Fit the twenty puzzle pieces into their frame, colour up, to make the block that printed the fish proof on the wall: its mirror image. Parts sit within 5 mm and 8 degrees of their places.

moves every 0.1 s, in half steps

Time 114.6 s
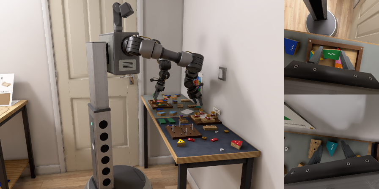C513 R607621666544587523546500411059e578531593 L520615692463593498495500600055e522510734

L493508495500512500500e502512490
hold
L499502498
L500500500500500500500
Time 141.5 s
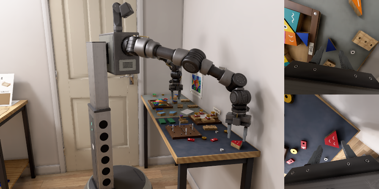C513 R615621507500600499582500443061e563524537 L568622711500600500598500520050e522519733

L500510500
L498518501
L498520501
L500518500
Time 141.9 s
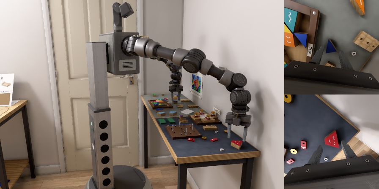C513 R615621507500600499582500443061e563524537 L568625711500600500598500520050e521521732

L500514500
hold
L498504501
hold
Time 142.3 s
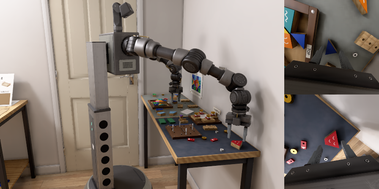C513 R615621507500600499582500443061e563524537 L568627710500600500598500520050e521522732

L500500500499500498480
hold
hold
hold
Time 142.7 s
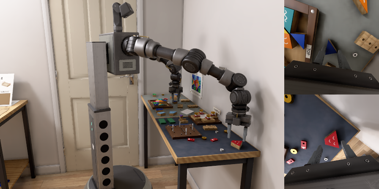C513 R615621507500600499582500443061e563524537 L568627710500600500598500520035e521522732

hold
hold
L498490501500500500494
L498474501500498500500
L496464502500492500500
